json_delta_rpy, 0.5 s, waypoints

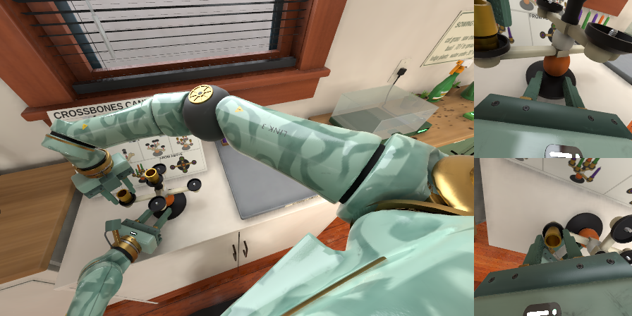R 558 63 110, 0 1 -100, 20 -98 -1, 38. L 499 0 27, 57 -76 -30, -80 -60 0, 41. Base. Head -37 48. Camera 152 -47 552, 54 -40 -74, -60 -80 0

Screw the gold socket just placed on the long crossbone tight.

{"right": {"position": {"x": 0.9, "y": -0.4, "z": -1.2}, "rotation": {"roll": 0.0, "pitch": 0.1, "yaw": -0.2}, "grip": 0.00}, "left": {"position": {"x": -0.2, "y": -0.5, "z": -9.0}, "rotation": {"roll": 1.1, "pitch": 0.8, "yaw": -0.1}}, "head": {"pan": 0.1, "tilt": 0.0}}
